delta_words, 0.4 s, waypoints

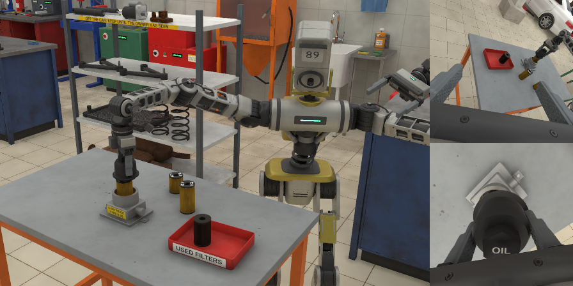R -286 633 1395, 0 100 0, 46 -1 -89, 68. L 511 386 1343, -83 41 -37, -51 -34 79, 110. Base. Camera 815, 0 36 93, 100 -1 0

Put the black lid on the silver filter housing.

R left 9 down 2 away 11 ccw 4 close 10 L right 0 B500500500
